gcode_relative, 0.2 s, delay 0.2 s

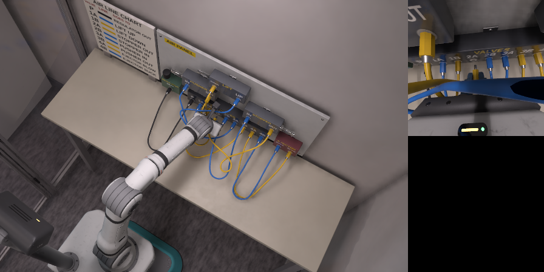R 668 -64 983, 56 1 -83, 2 -100 0, 13. Base. Camera 12 -357 2536, 35 17 -92, 53 -85 4

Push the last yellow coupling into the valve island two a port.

G91 G1 X0.0 Y0.0 Z0.0 A0.0 B0.0 C0.0 S0.0
